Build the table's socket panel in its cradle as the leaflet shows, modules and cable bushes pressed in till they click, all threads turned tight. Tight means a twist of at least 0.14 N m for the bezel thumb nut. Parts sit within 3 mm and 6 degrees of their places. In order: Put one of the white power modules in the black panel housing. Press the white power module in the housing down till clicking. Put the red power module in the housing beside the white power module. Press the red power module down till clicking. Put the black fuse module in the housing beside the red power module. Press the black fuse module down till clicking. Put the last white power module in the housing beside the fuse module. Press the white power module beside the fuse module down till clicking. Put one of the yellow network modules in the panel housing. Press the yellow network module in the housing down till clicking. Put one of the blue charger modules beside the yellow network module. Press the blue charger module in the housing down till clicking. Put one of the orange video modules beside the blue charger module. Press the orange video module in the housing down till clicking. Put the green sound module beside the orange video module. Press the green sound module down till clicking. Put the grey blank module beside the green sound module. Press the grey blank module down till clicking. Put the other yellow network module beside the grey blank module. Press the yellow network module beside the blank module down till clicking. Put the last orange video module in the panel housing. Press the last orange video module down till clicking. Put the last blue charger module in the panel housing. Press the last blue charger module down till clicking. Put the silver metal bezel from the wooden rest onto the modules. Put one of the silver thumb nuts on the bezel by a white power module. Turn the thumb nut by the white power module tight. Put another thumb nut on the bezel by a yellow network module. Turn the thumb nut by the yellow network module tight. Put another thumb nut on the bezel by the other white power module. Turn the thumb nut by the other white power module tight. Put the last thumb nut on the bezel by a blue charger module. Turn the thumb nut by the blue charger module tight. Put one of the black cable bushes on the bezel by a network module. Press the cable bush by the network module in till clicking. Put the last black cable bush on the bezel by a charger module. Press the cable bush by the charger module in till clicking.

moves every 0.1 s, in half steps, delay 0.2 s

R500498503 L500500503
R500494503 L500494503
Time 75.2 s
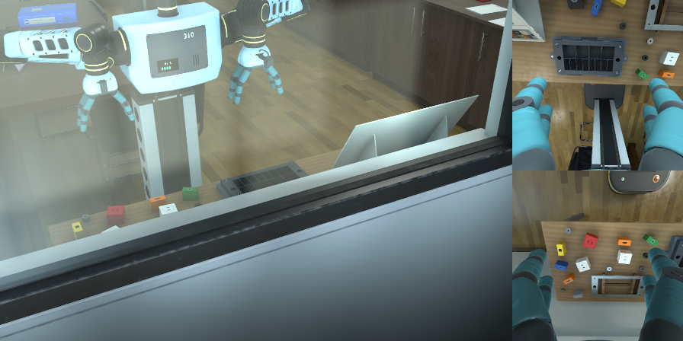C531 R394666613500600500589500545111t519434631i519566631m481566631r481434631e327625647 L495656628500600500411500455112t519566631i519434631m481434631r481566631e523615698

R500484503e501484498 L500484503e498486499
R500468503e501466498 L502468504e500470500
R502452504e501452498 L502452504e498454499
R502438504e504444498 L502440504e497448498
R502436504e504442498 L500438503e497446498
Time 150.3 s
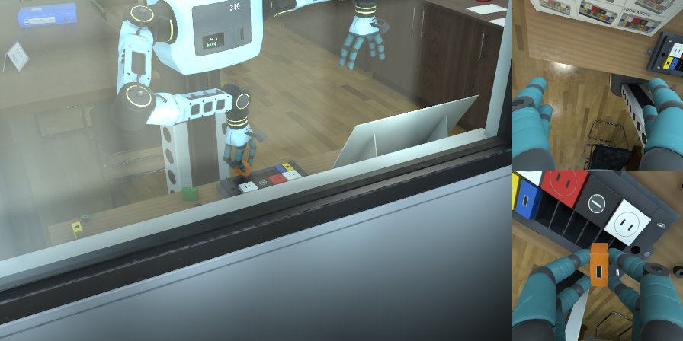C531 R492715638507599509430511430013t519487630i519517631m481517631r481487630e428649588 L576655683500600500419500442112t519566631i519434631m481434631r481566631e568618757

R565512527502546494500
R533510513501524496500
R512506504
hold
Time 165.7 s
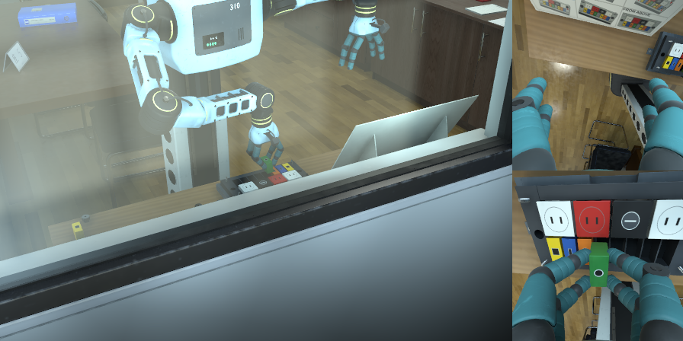C531 R501717641508599511410512458013t519487630i519517631m481516631r481486630e435652592 L576655683500600500419500442112t519566631i519434631m481434631r481566631e568617757

R502516501
R500516500
R497516500499500502500
R497518500t500529482i500454462m500454462r500542467
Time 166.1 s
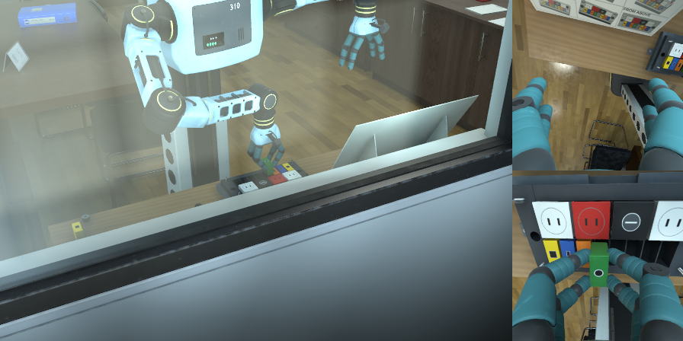C531 R502719641504599510410508457013t519487630i519517631m481516631r481486630e437652593 L576655683500600500419500442112t519566631i519434631m481434631r481566631e568617757

R497520500
R497516500
R497510500
hold
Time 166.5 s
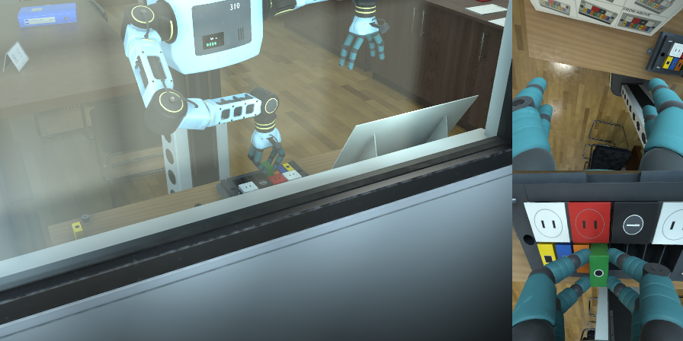C531 R502722641503600509410507457013t519487630i519517631m481516631r481486630e438653594 L576655683500600500419500442112t519566631i519434631m481434631r481566631e568617757

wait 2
R497502500
R497494500
R497488500
R497480500
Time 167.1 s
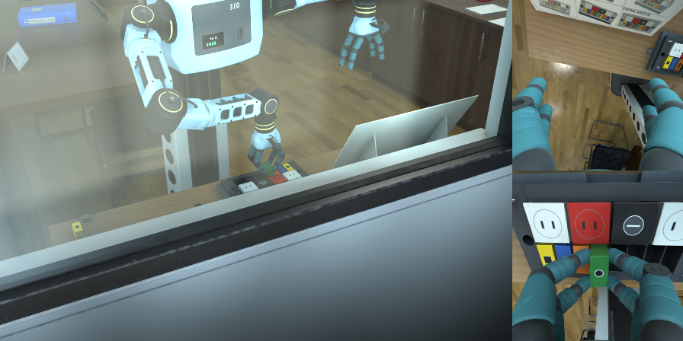C531 R502722641503599509410507457013t519487630i519517631m481516631r481486630e438653594 L576655683500600500419500442112t519566631i519434631m481434631r481566631e568617757

R496478502t499529483i500454461m500454461r500542468
R496478502
R497484500
hold
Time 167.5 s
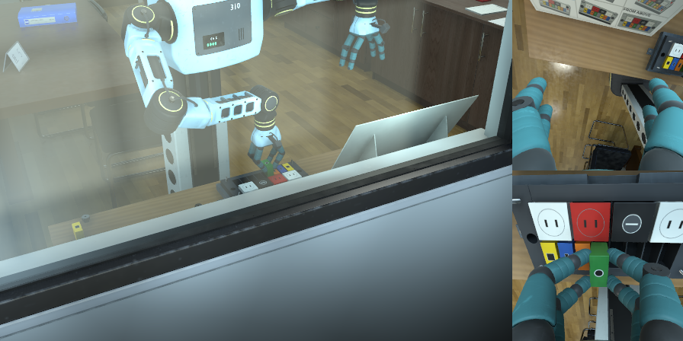C531 R502719641503600509410507457013t518487630i519517631m481516631r481486630e438652593 L576655683500600500419500442112t519566631i519434631m481434631r481566631e568617757

hold
hold
R499504502498498506500
R499508502497498510500
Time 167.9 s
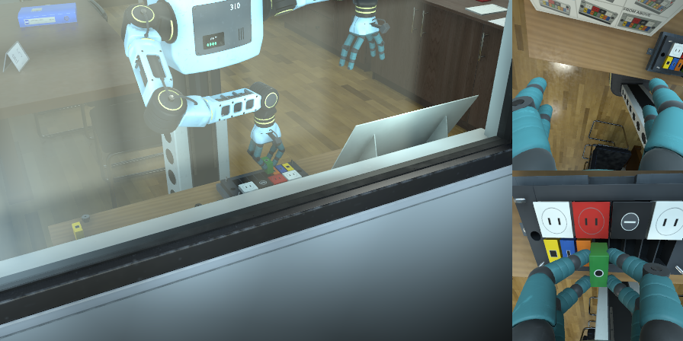C531 R502717641503600509410507457013t518487630i519517631m481516631r481486630e438652593 L576655683500600500419500442112t519566631i519434631m481434631r481566631e568617757

R499512502496498509500
R499514502
R497516500
R497516500t500528484
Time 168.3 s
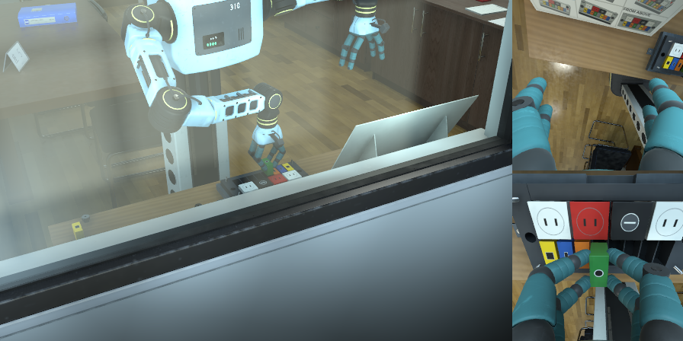C531 R502719641498600507410502456013t518487630i519517631m481516631r481486630e441652594 L576655683500600500419500442112t519566631i519434631m481434631r481566631e568617757

R497516500
R497514500
hold
R497506500
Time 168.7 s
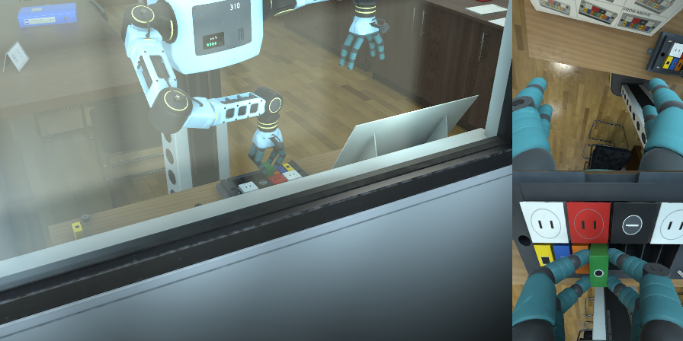C531 R502722641498600507410502456013t518487630i519517631m481516631r481486630e441653595 L576655683500600500419500442112t519566631i519434631m481434631r481566631e568617757

hold
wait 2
Rt500515494i500472485m500472485r500524488
Rt500501500i500501500m500501500r500501500
Rt500498500i500502500m500502500r500498500
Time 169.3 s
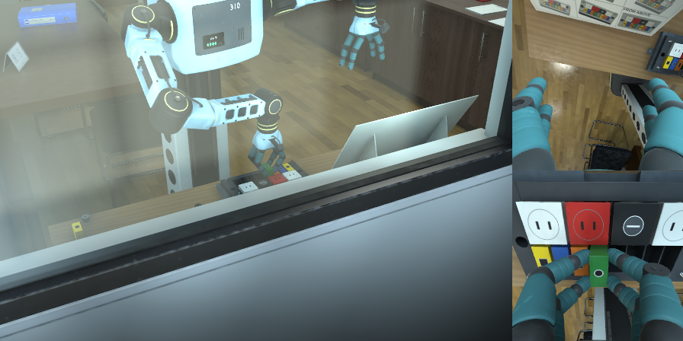C531 R502723641498600507410502456013t518487630i519517631m481516631r481486630e440653595 L576655683500600500419500442112t519566631i519434631m481434631r481566631e568617757

Rt500496500i500504500m500504500r500496500
Rt500492500i500506500m500507500r500492500
Rt500490500i500507499m500507499r500491500
Rt500494500i500504499m500504499r500494500
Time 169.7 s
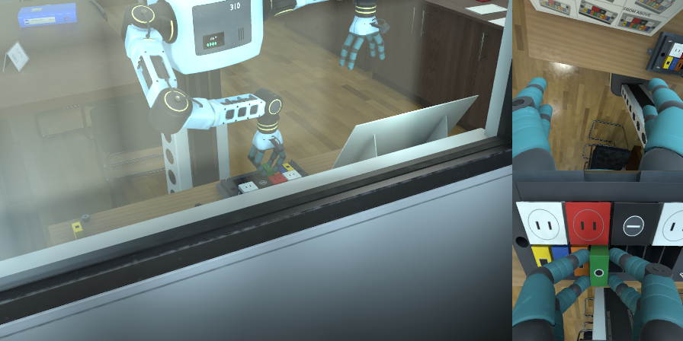C531 R502723641498600507410502456021t518483630i519520632m481520632r481483631e440653595 L576655683500600500419500442112t519566631i519434631m481434631r481566631e568617757

hold
hold
hold
R497476500
R497456500
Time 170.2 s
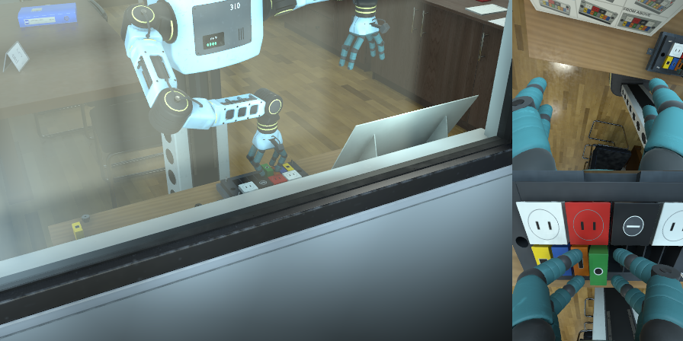C531 R502723641498600507410502456033t518476630i519525631m481525631r481476631e440653595 L576655683500600500419500442112t519566631i519434631m481434631r481566631e568617757

R490456497493500500500
R482476494485500496500
R469490488
R464498485
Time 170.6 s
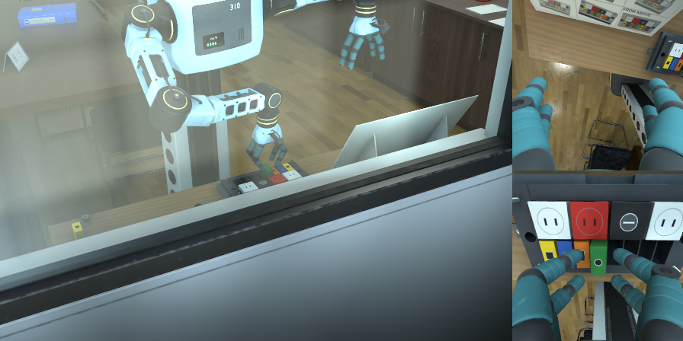C531 R501717641499600505410501456033t518476630i519525631m481525631r481476631e440651593 L576655683500600500419500442112t519566631i519434631m481434631r481566631e568617757

R471516488497500500500
R483536492
R494540498
R497532500
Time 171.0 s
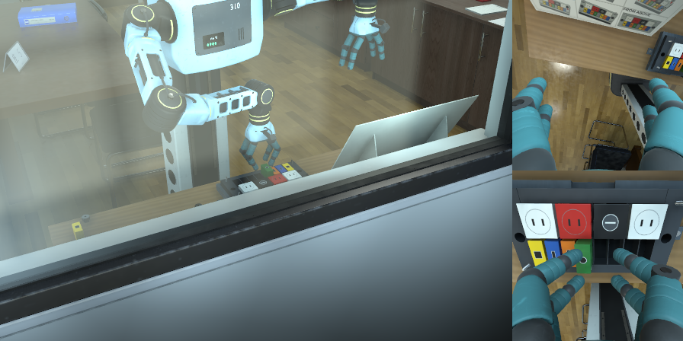C531 R496718639500600500410500456033t518476630i519525631m481525631r481476631e437651592 L575655683500600500419500442112t519566631i519434631m481434631r481566631e568617757

R497526500t500501500i500497500m500497500r500503500
R496526502t500504499i500492498m500492498r500508498
R494530501t500507499i500487497m500487497r500512498
R496528499t500505499i500490497m500490497r500509498
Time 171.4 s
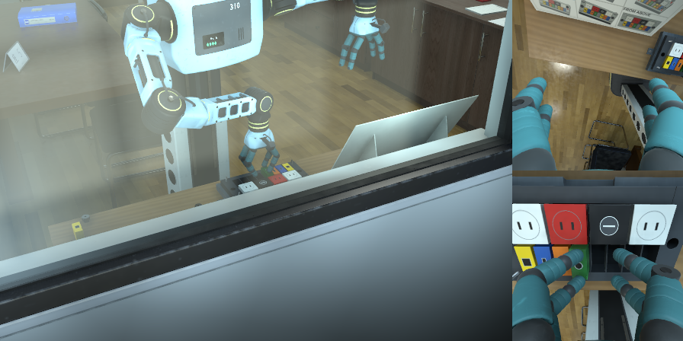C531 R496723639501600500410501456030t518477630i519524631m481524631r481478630e436652593 L576655684500600500419500442112t519566631i519434631m481434631r481566631e568617757

Rt500502501i500497500m500497500r500504500
R491520498t500499501i500503501m500503501r500500501
R490518497t500497502i500505502m500506502r500498502
Rt500496502i500505502m500506502r500497502
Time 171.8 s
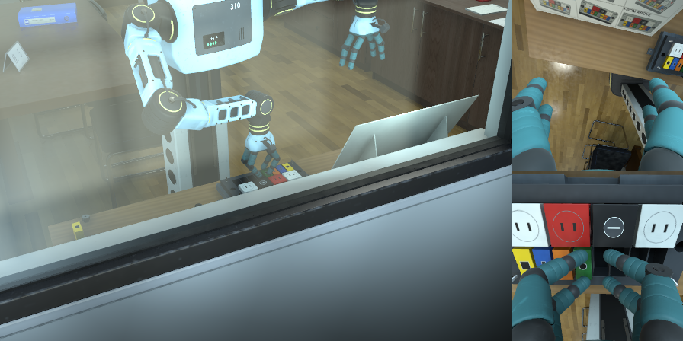C531 R497725639502600500410502456017t518482629i519515628m481514628r481483628e436653593 L576655684500600500419500441112t519566631i519434631m481434631r481566631e568617757

Ri500504501m500505501r500496502
R491516498i500503501
R493502500t500496502i500504501m500504501r500495502
R491486496t500493502i500507501m500506501r500492502
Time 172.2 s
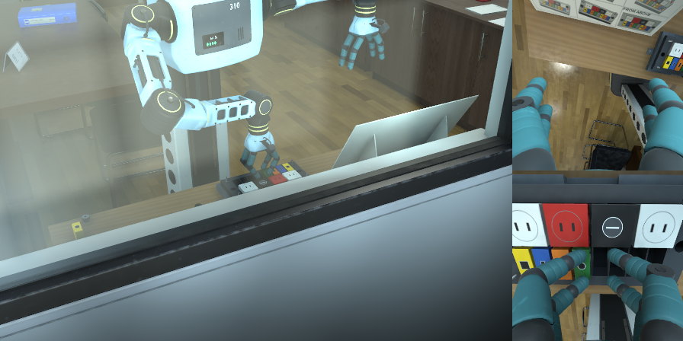C531 R497725639502600501410502456024t518480629i519520630m481520630r481481629e436653593 L575655683500600500419500442112t519566631i519434631m481434631r481566631e569617757

R481476483499506504500t500492502i500509501m500508501r500491502
R466472462500512503500i500507500r500493501
R441480432499524502500
R421490406500534500500
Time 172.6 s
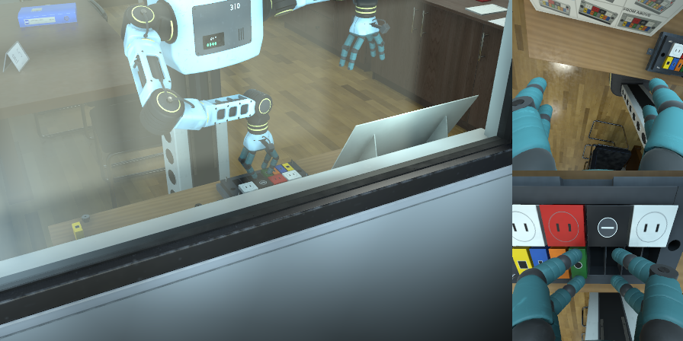C531 R495722637500600500409500458038t518472631i519527631m481526631r481474631e433651591 L576655683500600500419500442112t519566631i519434631m481434631r481566631e568617757

R405498387500542500500
R398502377500544500500r500499500
R395502374499546502500
R395502374499546502500
